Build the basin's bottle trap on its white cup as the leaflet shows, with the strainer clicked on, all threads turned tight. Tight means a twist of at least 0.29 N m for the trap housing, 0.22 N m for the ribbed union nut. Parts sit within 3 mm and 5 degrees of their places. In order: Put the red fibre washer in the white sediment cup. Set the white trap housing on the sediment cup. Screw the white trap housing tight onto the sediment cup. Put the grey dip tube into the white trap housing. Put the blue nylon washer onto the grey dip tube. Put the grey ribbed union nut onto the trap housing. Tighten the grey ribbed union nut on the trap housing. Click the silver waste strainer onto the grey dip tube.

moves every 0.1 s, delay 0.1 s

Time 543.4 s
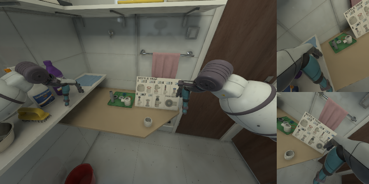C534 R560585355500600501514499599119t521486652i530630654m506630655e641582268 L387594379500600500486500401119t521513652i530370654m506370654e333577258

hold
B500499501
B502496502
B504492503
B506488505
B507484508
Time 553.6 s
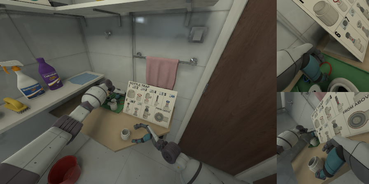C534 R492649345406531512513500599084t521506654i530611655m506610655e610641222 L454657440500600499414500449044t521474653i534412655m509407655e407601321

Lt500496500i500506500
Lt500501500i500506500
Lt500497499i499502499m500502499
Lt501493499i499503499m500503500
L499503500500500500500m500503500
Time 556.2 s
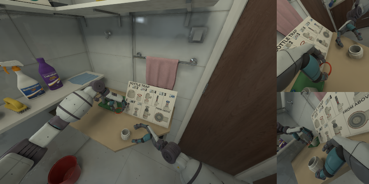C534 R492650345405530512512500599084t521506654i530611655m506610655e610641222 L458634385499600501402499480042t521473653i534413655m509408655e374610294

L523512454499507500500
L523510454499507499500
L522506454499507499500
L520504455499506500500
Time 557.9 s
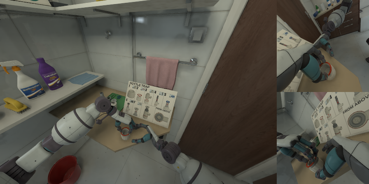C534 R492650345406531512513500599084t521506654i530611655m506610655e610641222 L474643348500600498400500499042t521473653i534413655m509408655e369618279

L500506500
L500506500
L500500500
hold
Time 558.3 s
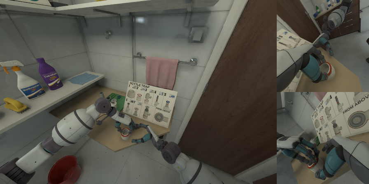C534 R492650345406531512513500599084t521506654i530611655m506610655e610641222 L474645348501600498400501499042t521473653i534413655m509408655e369619278

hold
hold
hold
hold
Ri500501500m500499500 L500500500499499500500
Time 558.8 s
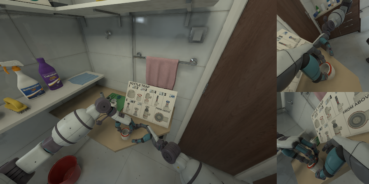C534 R492650345406531512513500599084t521506654i530611655m506610655e610641222 L474645348501600498400501499042t521473653i534413655m509408655e369618278

Rt500503500i500498500m500497500 Lt500499500i500499500m500498500
L500500500500499500500t500508500i500490500m500492500
Lt500515500i500483500m500488500
Rt500498500i500502500 L500500500500499500500t500516500i500484500m500490500
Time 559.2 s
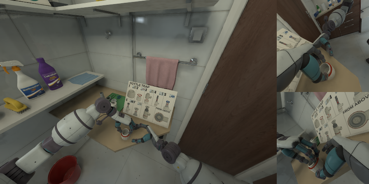C534 R492650345406531512513500599080t522508654i530609655m506608655e610641222 L474645347501600497400500498051t521477653i534407655m509403655e369618278

Rt500506500i500497500m500497500 L500499500
Rt500499500i500501500m500499500 L500491500500499500500t500504500
Rt500500499i500498500m500501500 L499482502m500499500
L493479514500499500500
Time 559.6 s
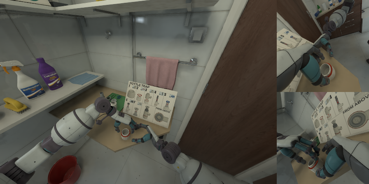C534 R492650345406531512513500599077t522510654i530609655m506606655e610641222 L474642348501600497400501496074t521490653i534395655m509395655e369618278

Rm500501500 L486482527500498500500
Ri500499499 L480488538501497500500
L477494544501497500500
L476497546500497500500
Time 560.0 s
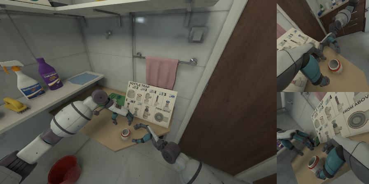C534 R492650345406531512513500599078t521508653i530607655m506607655e610641222 L468635360501600498400501493074t521490653i534395655m509395655e369614284

L476497547501497500500
L476497546501497501500
L476496546501497501500
L477495546501497501500
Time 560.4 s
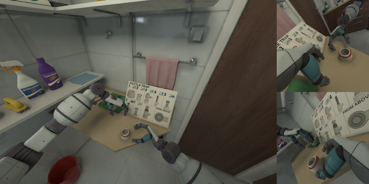C534 R492650345406531512513500599078t521508653i530607654m506607655e610641222 L457634380501600498401501489074t521490654i534395655m509395655e372610291

R499500500 L476495546502497501500
R495501501 L476494546502497501500
R490502501 L476494546502497501500
R486504501 L476494546501497501500
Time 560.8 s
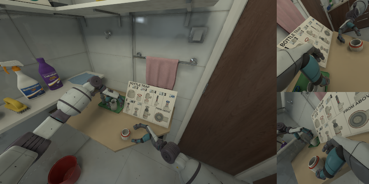C534 R490650345406531512513500599078t521508653i530607654m506607655e608642222 L446632402501600499401501485074t521490654i534395655m509395655e378603303

R483505502 L476496544501497501500
R482505502 L481500537502498501500
R482504502 L485506529502498501500
R482504501 L492508516
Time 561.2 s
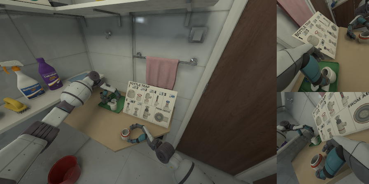C534 R483652346405530512512500599078t521508653i530607654m506607655e602645222 L438631417501600499402501482074t521490654i534395655m509395655e384598311

R483504501 L498508505
R486504501 L500506500
R489502501
R494501501
